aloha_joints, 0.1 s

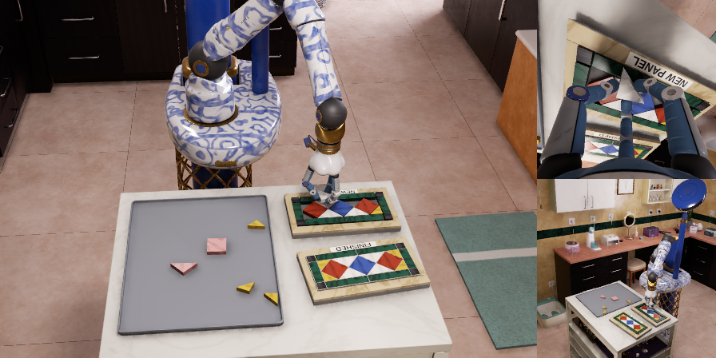R joints -66 38 -30 111 28 39 -67, 379 293 872, 0 -1 -100, 5 100 -1, 25, tips 0 -20 146, 17 10 146, -18 10 146. Torso joints 547. Base. Camera 1767 33 2001, -79 6 -61, 7 100 1
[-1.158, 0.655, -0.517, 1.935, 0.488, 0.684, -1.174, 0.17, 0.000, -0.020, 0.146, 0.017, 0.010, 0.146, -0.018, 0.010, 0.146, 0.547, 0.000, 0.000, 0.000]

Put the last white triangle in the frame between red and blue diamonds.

[-1.143, 0.697, -0.440, 1.818, 0.427, 0.720, -1.381, 0.07, 0.000, -0.017, 0.145, 0.013, 0.008, 0.144, -0.015, 0.007, 0.144, 0.547, 0.000, 0.000, 0.000]
